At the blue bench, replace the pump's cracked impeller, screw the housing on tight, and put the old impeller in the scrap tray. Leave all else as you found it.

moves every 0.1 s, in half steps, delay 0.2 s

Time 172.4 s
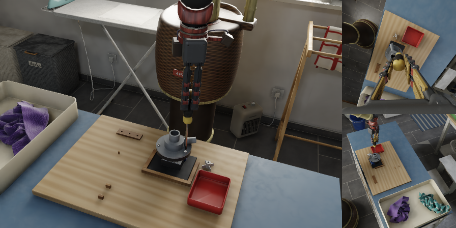C536 R514616429501600500485501401031e526486515

R499496508498544500500
R500496502500512500500
R498496500
R498496502500500500500
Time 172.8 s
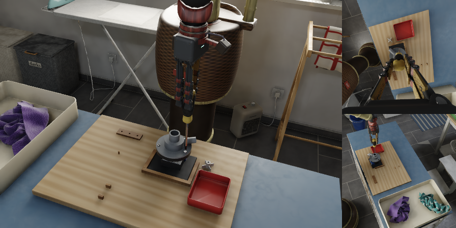C536 R514615430501600500446500416031e526486516

R498498504
R498500504
R498506504
R500512502
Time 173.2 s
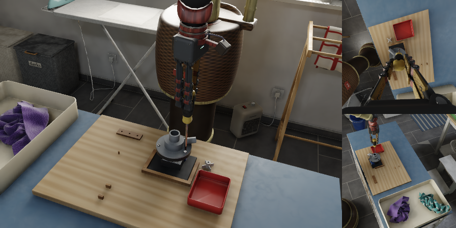C536 R514616429501600500446501416031e526486515

R498510502500474500500
R496504502500426500500
R496504504498392500500
R496502502498380500500
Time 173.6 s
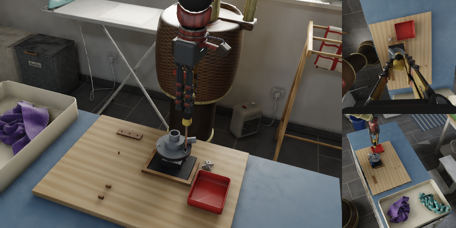C536 R514618429501600500478500402031e525487514

R500502500500378502500
R500502498500380502500
R502502500500380502500
R504502500500378502500
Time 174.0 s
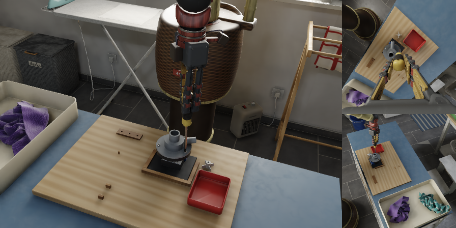C536 R514618428501600501554500416031e525488513

R506502501500378502500
R504502502500380500500
R506502505500380500500
R506502505500378500500
